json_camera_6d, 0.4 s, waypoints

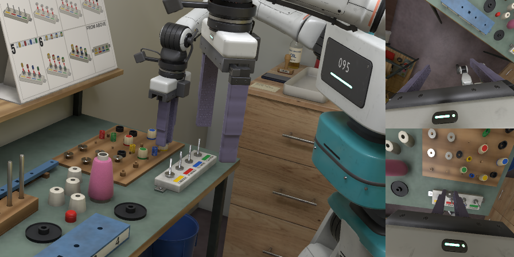R -70 26 1593, -12 93 36, 43 -28 86, 24. L 34 10 976, -11 93 36, -23 -37 90, 128. Camera 696, 11 -93 -36
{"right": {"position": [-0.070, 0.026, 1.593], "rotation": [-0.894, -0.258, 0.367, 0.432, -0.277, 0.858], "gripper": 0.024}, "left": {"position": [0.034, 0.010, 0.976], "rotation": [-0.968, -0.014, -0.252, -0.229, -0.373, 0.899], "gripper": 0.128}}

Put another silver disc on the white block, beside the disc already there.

{"right": {"position": [-0.028, 0.038, 1.591], "rotation": [-0.895, -0.247, 0.371, 0.432, -0.281, 0.857], "gripper": 0.000}, "left": {"position": [0.034, 0.010, 0.977], "rotation": [-0.968, -0.015, -0.252, -0.229, -0.372, 0.900], "gripper": 0.128}}
